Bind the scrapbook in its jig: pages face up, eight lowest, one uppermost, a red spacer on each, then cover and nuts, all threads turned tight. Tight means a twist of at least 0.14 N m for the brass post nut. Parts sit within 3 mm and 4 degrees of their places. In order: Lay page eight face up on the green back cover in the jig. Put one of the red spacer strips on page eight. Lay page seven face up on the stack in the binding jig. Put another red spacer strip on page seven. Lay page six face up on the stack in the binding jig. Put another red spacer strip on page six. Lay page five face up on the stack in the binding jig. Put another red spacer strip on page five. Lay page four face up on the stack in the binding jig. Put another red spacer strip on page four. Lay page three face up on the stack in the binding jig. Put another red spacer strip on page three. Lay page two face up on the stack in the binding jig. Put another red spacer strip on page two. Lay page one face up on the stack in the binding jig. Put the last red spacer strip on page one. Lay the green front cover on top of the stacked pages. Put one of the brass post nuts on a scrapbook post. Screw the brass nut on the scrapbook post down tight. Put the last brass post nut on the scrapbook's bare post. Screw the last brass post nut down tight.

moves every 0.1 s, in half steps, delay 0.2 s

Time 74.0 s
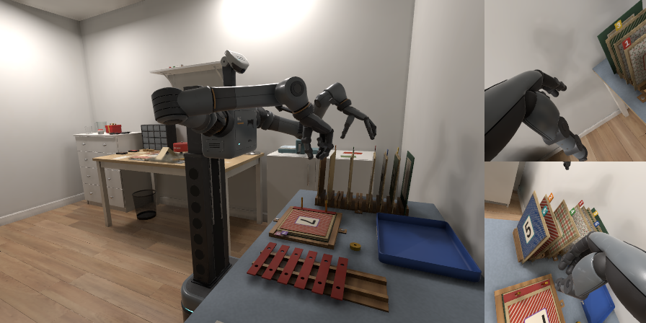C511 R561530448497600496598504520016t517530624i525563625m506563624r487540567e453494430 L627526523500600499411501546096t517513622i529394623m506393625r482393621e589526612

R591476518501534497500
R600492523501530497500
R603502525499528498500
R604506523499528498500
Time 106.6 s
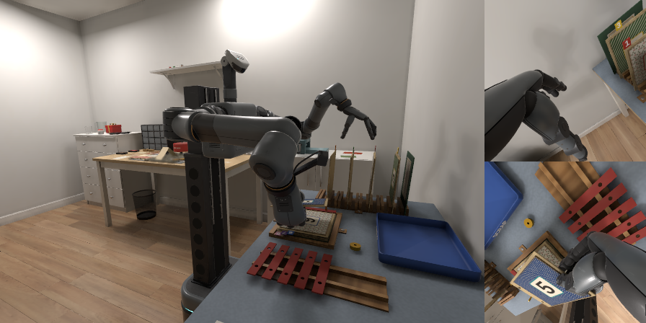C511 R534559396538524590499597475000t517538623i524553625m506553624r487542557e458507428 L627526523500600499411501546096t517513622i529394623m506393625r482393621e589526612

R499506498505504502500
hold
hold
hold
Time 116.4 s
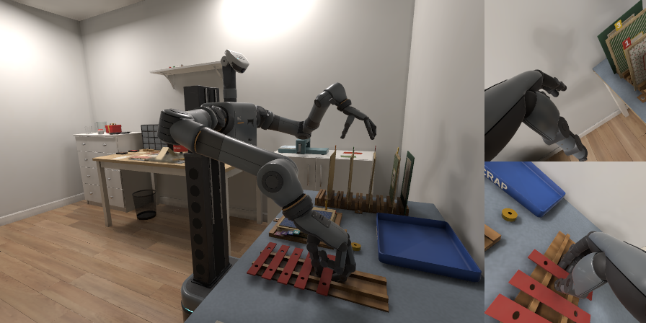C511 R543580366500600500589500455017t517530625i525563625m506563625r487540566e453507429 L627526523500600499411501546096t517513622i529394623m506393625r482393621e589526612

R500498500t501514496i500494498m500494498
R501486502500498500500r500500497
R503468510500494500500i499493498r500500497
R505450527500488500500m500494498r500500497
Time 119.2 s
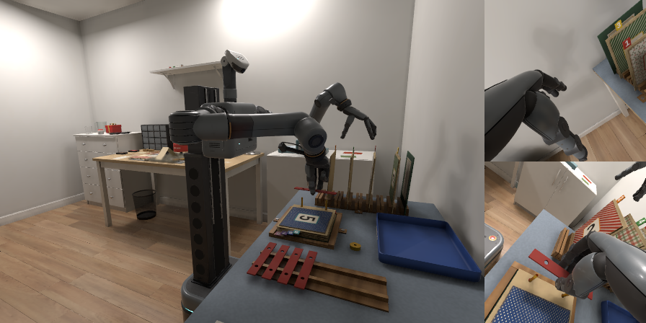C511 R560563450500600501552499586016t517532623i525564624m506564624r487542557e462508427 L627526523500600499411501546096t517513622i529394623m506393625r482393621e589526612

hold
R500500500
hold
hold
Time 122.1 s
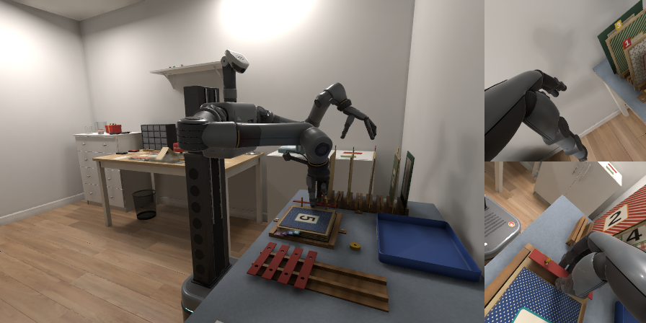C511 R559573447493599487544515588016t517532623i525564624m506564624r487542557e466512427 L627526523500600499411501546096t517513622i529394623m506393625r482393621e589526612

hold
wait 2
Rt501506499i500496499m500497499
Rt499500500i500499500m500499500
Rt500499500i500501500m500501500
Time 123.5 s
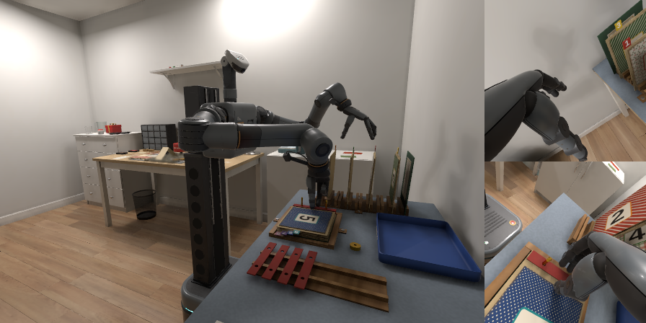C511 R559574447493599486544516588028t517525624i526569625m506569625r487541561e467513427 L627526523500600499411501546096t517513622i529394623m506393625r482393621e589526612

Rr500500503
hold
R498498501
hold
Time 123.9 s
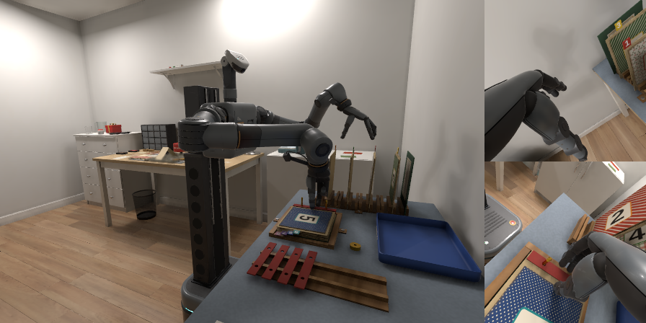C511 R559574447493599486544516588028t517525624i525569625m506569625r487540566e467513427 L627526523500600499411501546096t517513622i529394623m506393625r482393621e589526612

hold
R500492500
R500476500502504499500
R500460500502512499500t500506500i500495500m500495500
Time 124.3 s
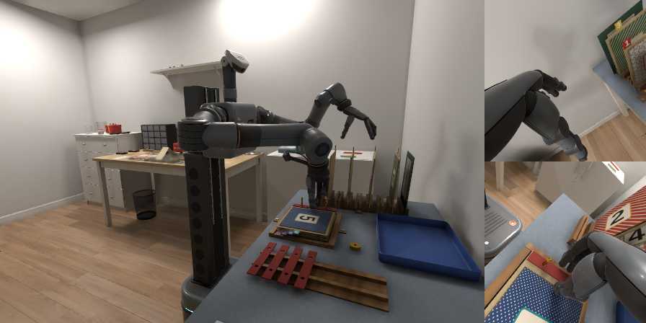C511 R558573447493599486544516588028t517525624i525569625m506569625r487540566e467512427 L627526523500600499411501546096t517513622i529394623m506393625r482393621e589526612

R500452500501520497500e481466498
R500448500501528497500t500502500i500499500m500499500
R500448500501534497500t501506498i500497499m500497499
R500450500501536497500t500501500i500499500m500498500
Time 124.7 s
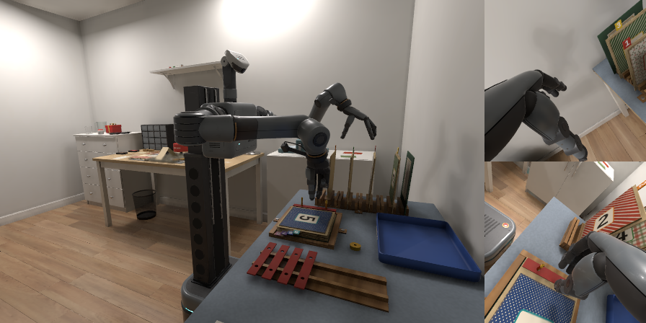C511 R559564447493599488556514581019t517530624i525565625m506565625r487540566e463506427 L627526523500600499411501546096t517513622i529394623m506393625r482393621e589526612

R499452498501536497500
R501452497503536496500
R499452498503538496500t500499500
R500452500500538496500
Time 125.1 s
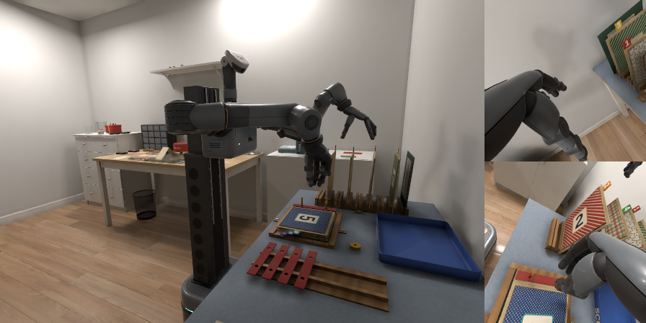C511 R559553447492599491576512563017t517531624i525564625m506563625r487540566e457499428 L627526523500600499411501546096t517513622i529394623m506393625r482393621e589526612

R500450500500536496500
R500450500503536496500
R499452498503536496500
R499452498501536497500
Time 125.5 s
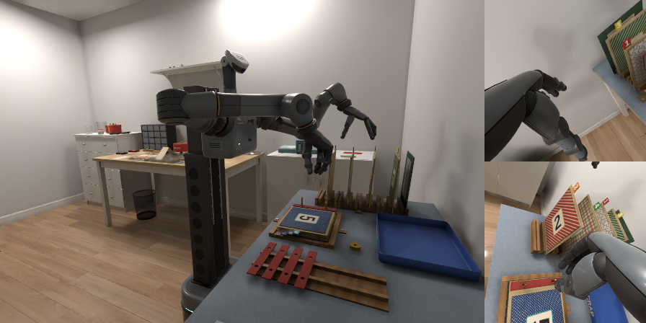C511 R559542447493600494591509540017t517530624i525564625m506563625r487540566e452492430 L627526523500600499411501546096t517513622i529394623m506393625r482393621e589526612

R503450501501536497500
R509450504500538496500
R520450512500538496500
R535452520503536496500
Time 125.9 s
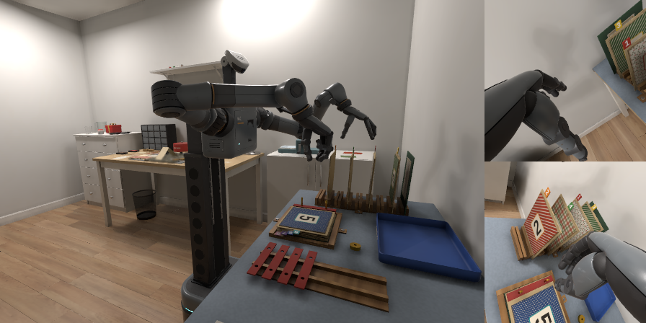C511 R559532447494600496599506513017t517530624i525564625m506563625r487540566e449487432 L627526523500600499411501546096t517513622i529394623m506393625r482393621e589526612

R551458530503534496500
R567470538501534497500e594544476
R578486545501532497500e612540485
R586498553500530496500
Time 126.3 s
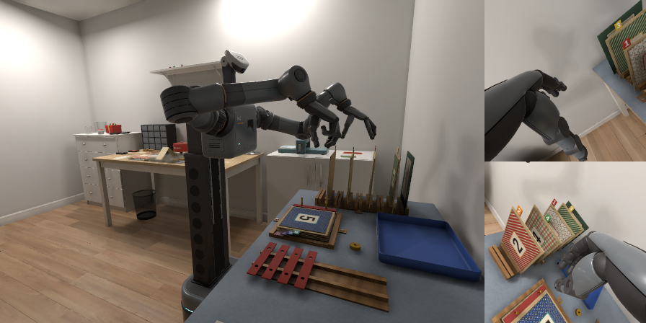C511 R570523453496600499599504487017t517530624i525564625m506563625r487540566e463494428 L627526523500600499411501546096t517513622i529394623m506393625r482393621e589526612

R587506554500528496500
R586508553501526497500
R583508552501526497500
R569506543500522496500
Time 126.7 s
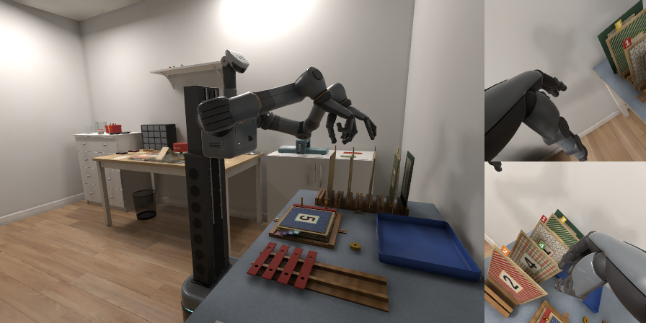C511 R586523463498600500595502469017t517530624i525564625m506563625r487540566e483500428 L627526523500600499411501546096t517513622i529394623m506393625r482393621e589526612

R547506530499514498500
R523504515499508498500
R507500505
hold
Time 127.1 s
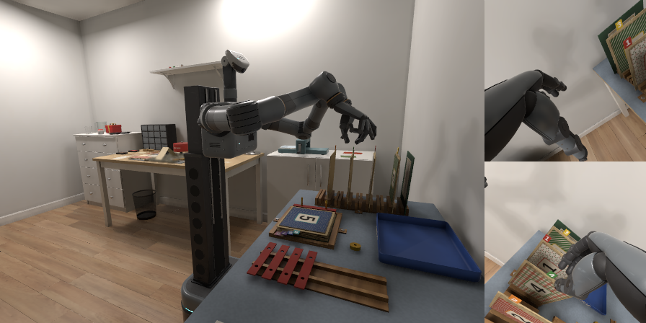C511 R599524471499600500590501456017t517530624i525564625m506563625r487540566e502502434 L627527524500600499411501546096t517513622i529394623m506393625r482393621e589526612

hold
hold
R500512500
R498524501
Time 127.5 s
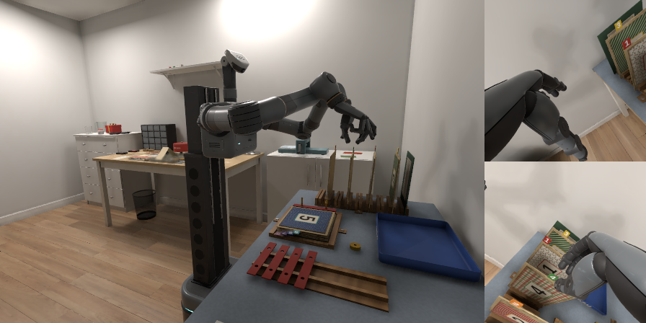C511 R600524471500600500589500455017t517530624i525564625m506563625r487540566e503502434 L627526523500600499411501546096t517513622i529394623m506393625r482393621e589526612

R496532502
R498534501t500503500i500497500m500497500
R497534499t500506500i499495500m500495500
R498530501i499494500m500495500e497506499
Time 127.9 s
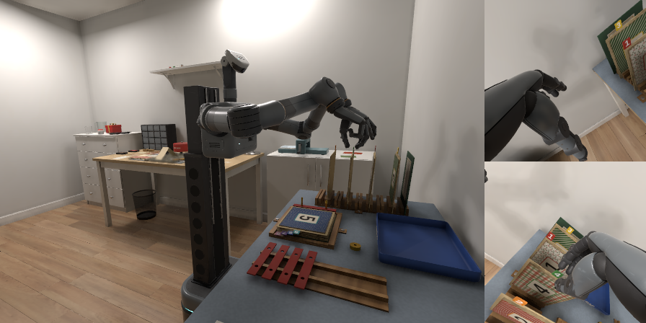C511 R599531471500600500589500455016t517531624i525563625m506562625r487540566e502505434 L627526523500600499411501546096t517513622i529394623m506393625r482393621e589526612

R498526501t500505500i499494500m500494500
R500520500t500505500i499494500m500494500
R500514500t500505500i499494500m500494500
R500508500t500505498i500497498m500498498
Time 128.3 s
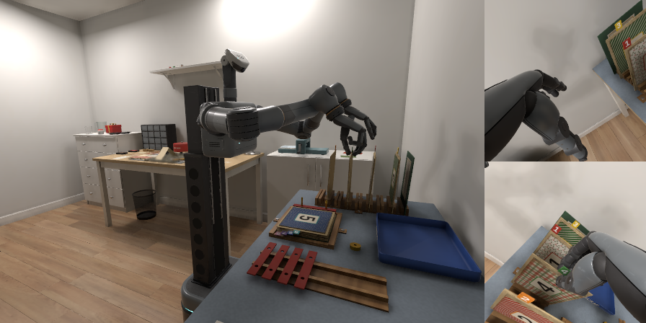C511 R599536471500600500589500455004t517536624i524557625m506556625r487540566e502506433 L627526523500600499411501546096t517513622i529394623m506393625r482393621e588526612

Rt502515494i500494497m500494496r500501498
R499502498t503524489i499490495m500491494r500500497
R499486494t504525489i499488495m500489494
R497466486i499487494m500488494r500500497
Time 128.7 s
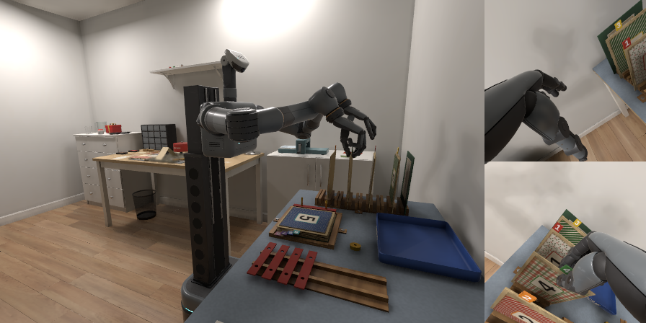C511 R599537471500600500589500455000t517539623i524555625m506555624r487541565e501507433 L627526523500600499411501546096t517513622i529394623m506393625r482393621e588526612

R490446472r500500497
R482438456i499487495r500500497
R472440438r500500497
R464446422
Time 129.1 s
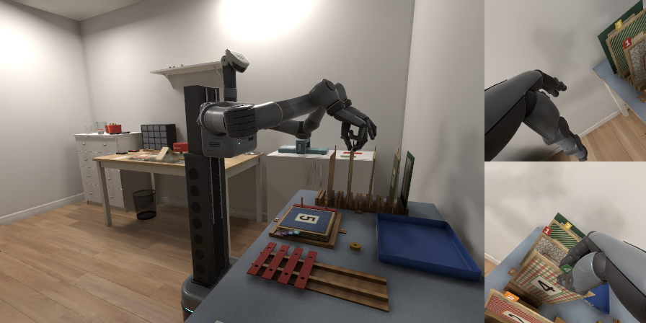C511 R597527465500600500589500455000t517539623i524555624m506554624r487540561e498503432 L627526523500600499411501546096t517513622i529394623m506393625r482393621e588526612

R457462412r500501497e432472481
R452478408501502502500
R451490410504504503500
R451498415508508503500i499487494r500501499
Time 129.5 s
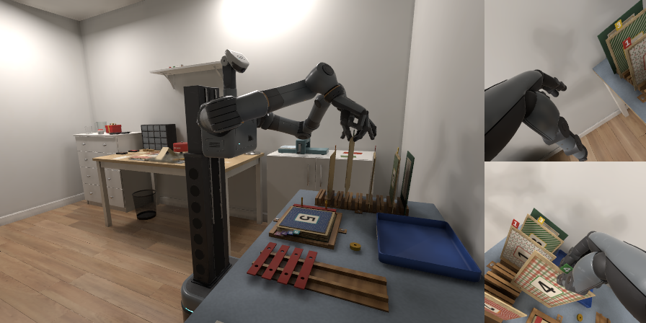C511 R588519447500600501589500455000t517539623i524555625m506554624r487541558e484498428 L627527523500600499411501546096t517513622i529394623m506393625r482393621e589526612

R452504428514514506500
R453508439522518507500
R453510448525522509500
R453512452528524510500
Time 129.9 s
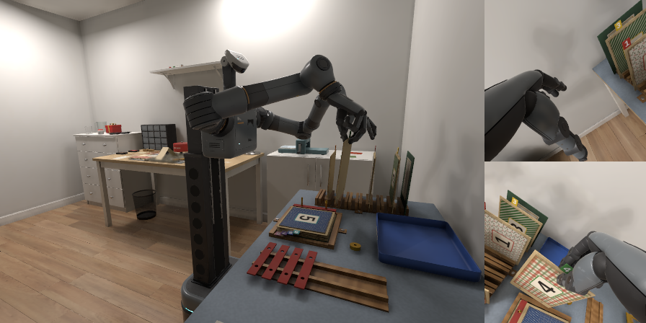C511 R577520432497599511585508447000t517539623i524555624m506554624r487542557e471496427 L627526523500600499411501546096t517513622i529394623m506393625r482393621e589526612

R454514454528526510500
R455516456528526510500
R456518458528524510500
R457522459528524510500
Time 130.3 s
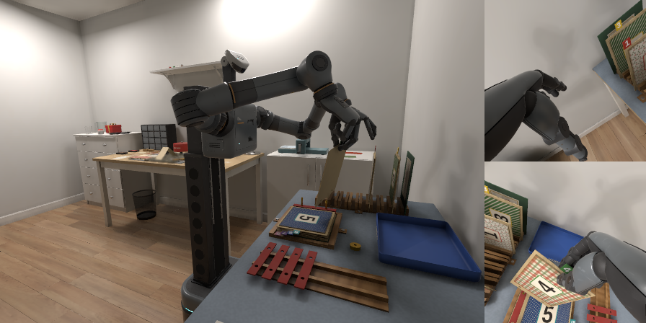C511 R568522424495595530574524437000t517539623i524555624m506554624r487542557e465494427 L627526523500600499411501546096t517513622i529394623m506393625r482393621e589526612

R457524459528526510500e478486505
R459526460528526510500
R460528462528524510500
R461530464528524510500
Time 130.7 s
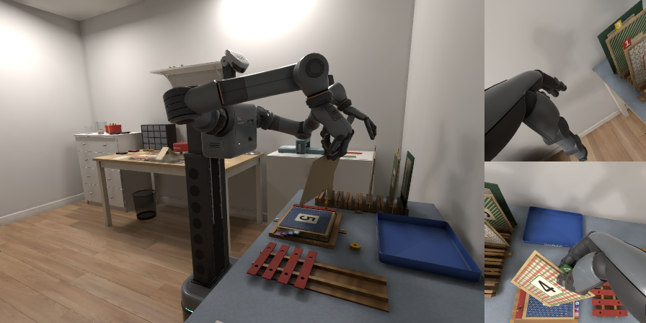C511 R558527415496585553557545432000t517539623i524555624m506554624r487542557e458492429 L627526523500600499411501546096t517513622i529394623m506393625r482393621e589526612

R463530463528524510500
R464534465528524510500
R466536468528524510500
R465538471528526510500
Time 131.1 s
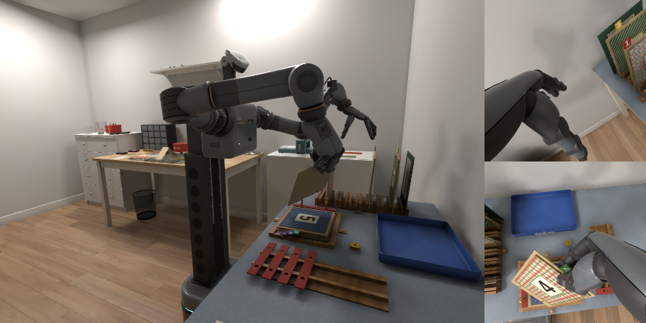C511 R551533408501573568543561434000t517539623i524555624m506554624r487542557e456492429 L627526523500600499411501546096t517513622i529394623m506393625r482393621e589526612

R467540472527526509500
R468542474527524509500
R472542476528524510500
R473544478528524510500
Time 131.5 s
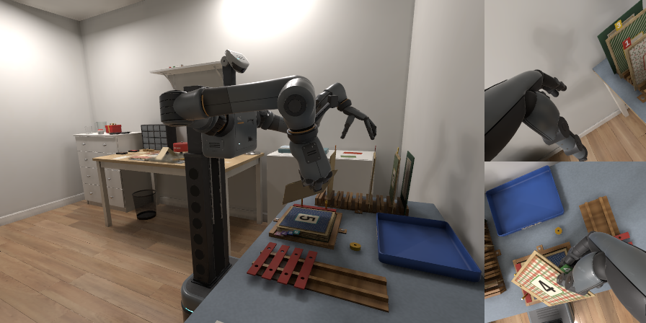C511 R543542402512556582525578443000t517539623i524555624m506554624r487542557e455495429 L627526523500600499411501546096t517513622i529394623m506393625r482393621e589526612

R476546479528524510500
R477548482528524510500
R478546484528526510500
R482542487528526510500
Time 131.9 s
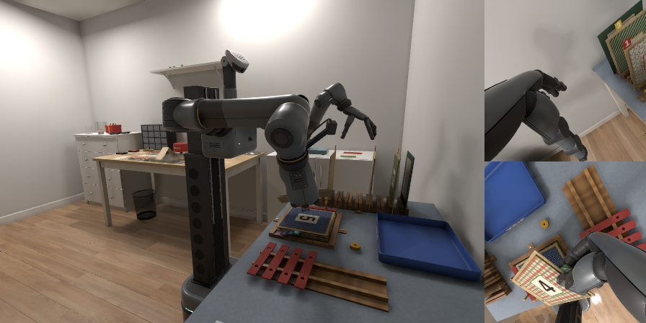C511 R538551398524539589510590458000t517539623i524555624m506554624r487542557e457500428 L627526523500600499411501546096t517513622i529394623m506393625r482393621e589526612

R486538489527524509500
R487534493524520508500
R491526496519516506500
R494516497513510504500
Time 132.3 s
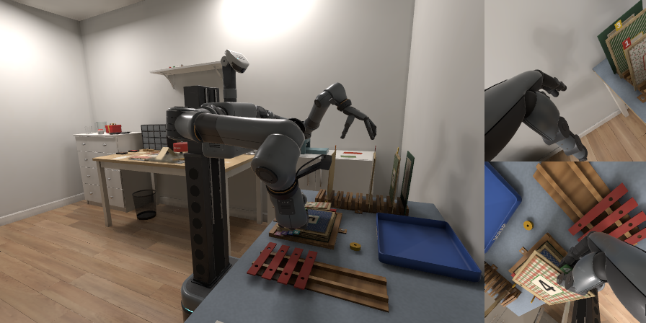C511 R535559395538523589498597476000t517539623i524555624m506554624r487542557e460506427 L627526523500600499411501546096t517513622i529394623m506393625r482393621e589526612

R497508499505504502500
hold
hold
hold
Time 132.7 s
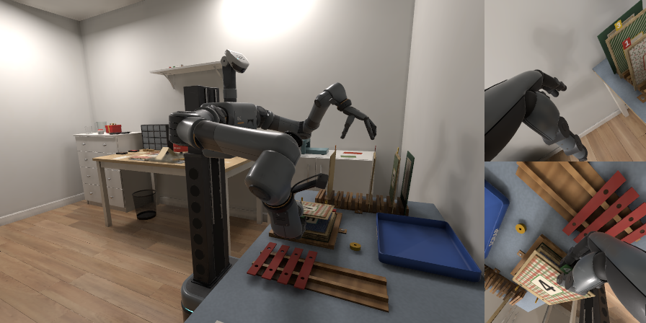C511 R535562395542518589495598482000t517539623i524555624m506554624r487542557e461508427 L627526523500600499411501546096t517513622i529394623m506393625r482393621e589526612

R503494514502502499500
R508488529504504498500
R514488540
R517490545501502497500
R517498541
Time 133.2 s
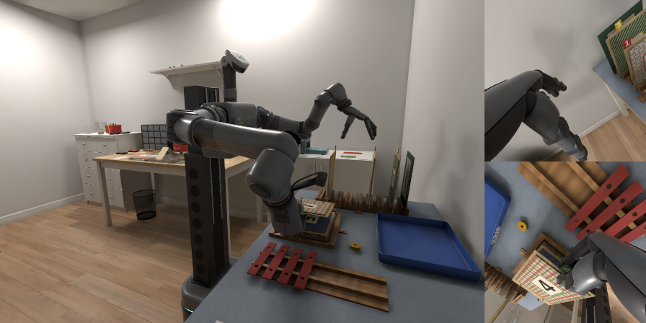C511 R536560399544517588495599484000t517539623i524555624m506554624r487542557e457505428 L627526523500600499411501546096t517513622i529394623m506393625r482393621e589526612

R515504533
R508506520
R506506511
hold
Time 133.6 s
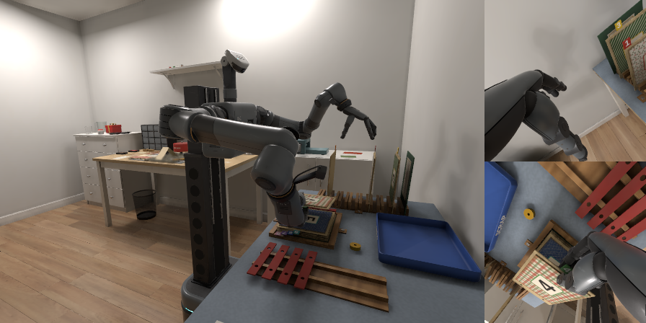C511 R539560407544516588496599484000t517539623i524555624m506554624r487542557e454503429 L627526523500600499411501546096t517513622i529394623m506393625r482393621e589526612

hold
hold
R498504501
R498508501
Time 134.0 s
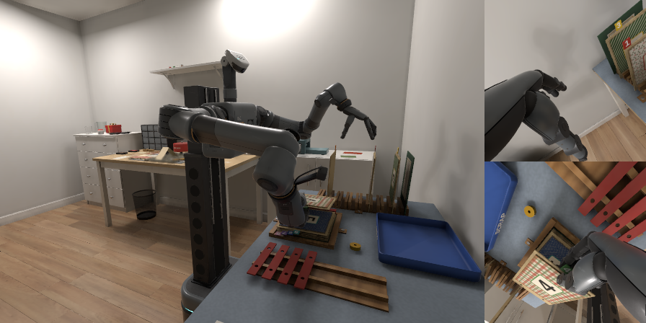C511 R540561408545516588496599484000t517539623i524555624m506554624r487542557e454503428 L627526523500600499411501546096t517513622i529394623m506393625r482393621e589526612

R499514503502500499500
R500516500
R500516500500500500500
R500514500496500502500
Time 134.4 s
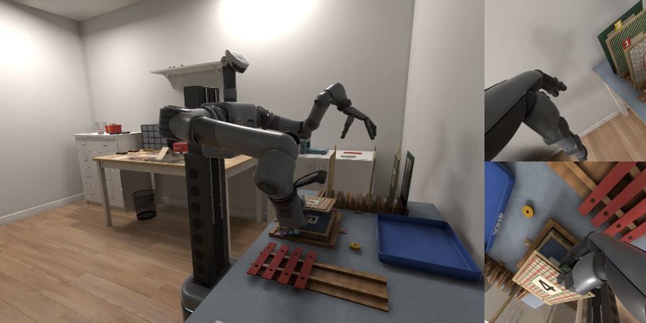C511 R540563408545515588497599484000t517539623i524555624m506554624r487542557e454505428 L627526523500600499411501546096t517513622i529394623m506393625r482393621e589526612

R499514503495500503500
R500512504493500504500
R501510502495500503500e500490500 Le500500500
R501506502496500502500
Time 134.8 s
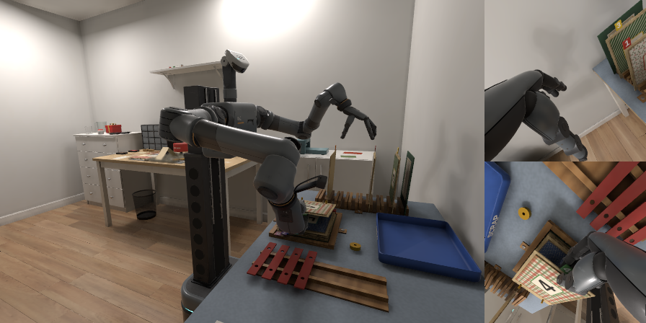C511 R540567408544519588495598481000t517539623i524555624m506554624r487542557e454505428 L627526523500600499411501546096t517513622i529394623m506393625r482393621e589526612

Rm500490495r500501499
R500500500498500501500
R500500500
hold
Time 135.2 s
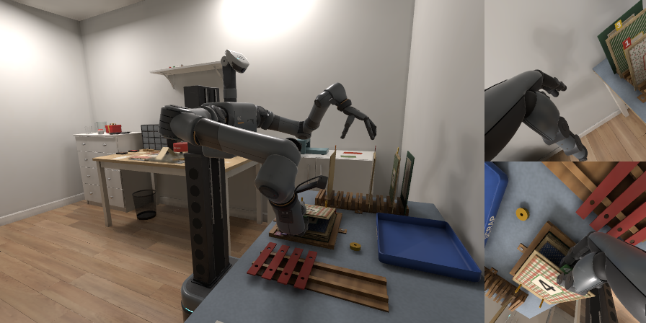C511 R540568408544522587494598479000t517539623i524555624m506554624r486543556e454504428 L627526523500600499411501546096t517513622i529394623m506393625r482393621e589526612

R500500500498500501500t503518493i499490496m500492496
R501498502491500505500t501506498i500496499m500497499
R500496504482500509500t500499500i500501500m500501500
R501496506474500511500t500499500i500501500m500501500
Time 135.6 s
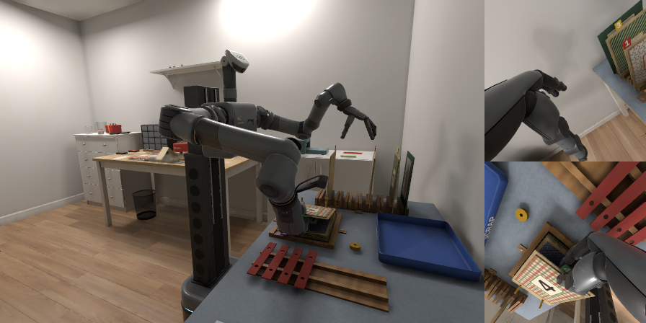C511 R540568408544525587492597476000t517538623i524555625m506555624r486543556e454503428 L627526523500600499411501546096t517513622i529394623m506393625r482393621e589526612

R502498508469500514500t500501500m500500499
R505502509468500517500t500500499
R505504509466500517500t500498500i500502500m500502500
R500506504465500516500t500491500i501509500m500509500r500499503
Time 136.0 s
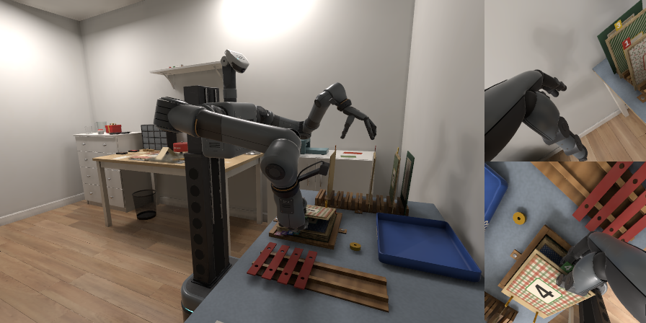C511 R540568409541544580484590459003t517537623i524557625m506556624r486543556e451498429 L627526523500600499411501546096t517513622i529394623m506393625r482393621e589526612

R498504501465500516500t500495500i501505499m500506500r500499505
R495502491468500517500t500492500i501507500m500508500r500499505
R494500483469500514500t500494500i501505500m500506500r500499505
R490496476471498513500r500499505
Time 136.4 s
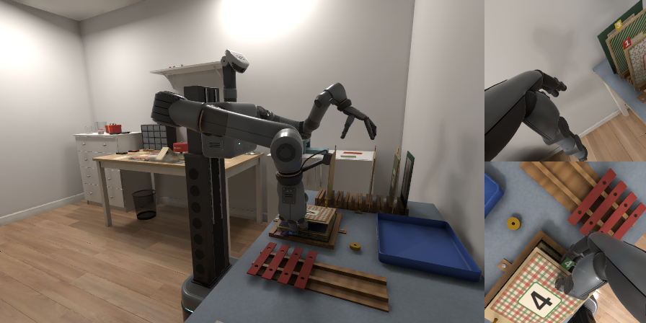C511 R540570409534567567474574439016t517531623i525563624m506563624r487542560e450495430 L627526523500600499411501546096t517513622i529394623m506393625r482393621e589526612

R487492471472496512500r500499505
R488488468475490508500
R491486469479480502500
R496486471481472498500
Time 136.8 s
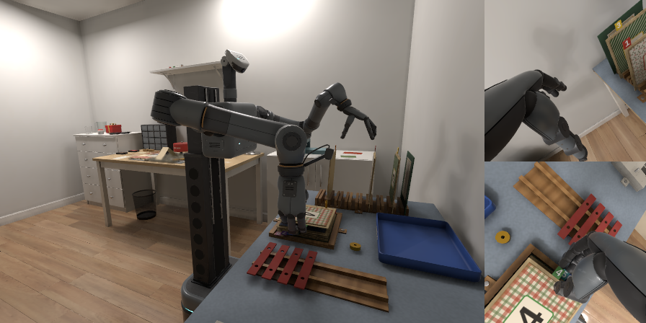C511 R537569402524583550470555422027t517525623i525568625m506568624r487541566e450493430 L627526523500600499411501546096t517513622i529394623m506393625r482393621e589526612

R499486471485466497500
R499488471487464496500
R500492473486464494500
R501500475486466494500
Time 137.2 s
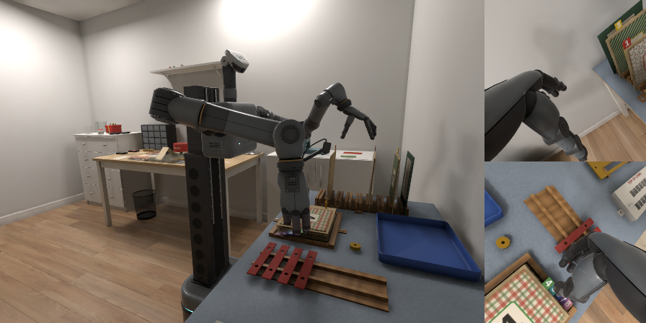C511 R536566395514589544491545411027t517525623i525568625m506568624r487541566e448492431 L627526523500600499411501546096t517513622i529394623m506393625r482393621e589526612

R499504476487464496500
R499506476487464496500
R499506476486466494500
R499506476484466495500
